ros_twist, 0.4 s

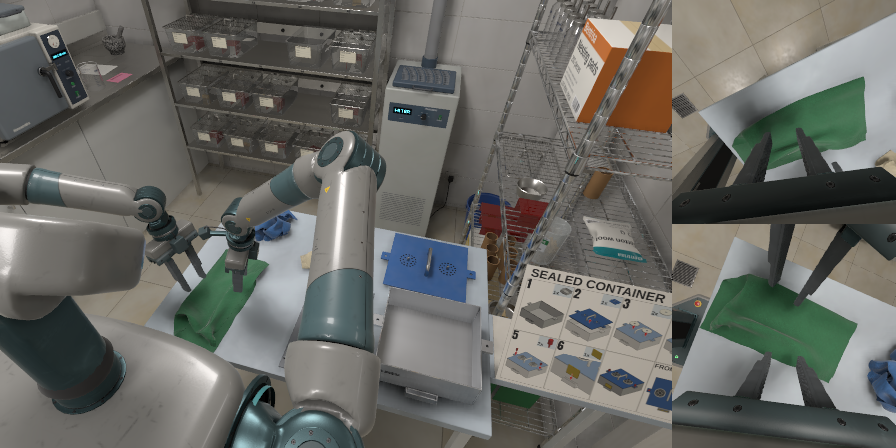R 532 140 77, 3 18 -98, 98 21 7, 46. L 494 263 76, -5 -24 -97, 96 -29 2, 45. Base. Camera -52 -285 912, 71 19 -68, 27 -96 2

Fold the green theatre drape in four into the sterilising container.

right_twist: {linear: {x: -0.038, y: 0.039, z: -0.025}, angular: {x: -0.12, y: 0.13, z: -0.47}}
right_gripper: {position: 0.046}
left_twist: {linear: {x: 0.041, y: 0.026, z: -0.030}, angular: {x: -0.09, y: 0.09, z: 0.42}}
left_gripper: {position: 0.045}
cmd_vel: {linear: {x: 0.000, y: 0.000}, angular: {z: 0.000}}
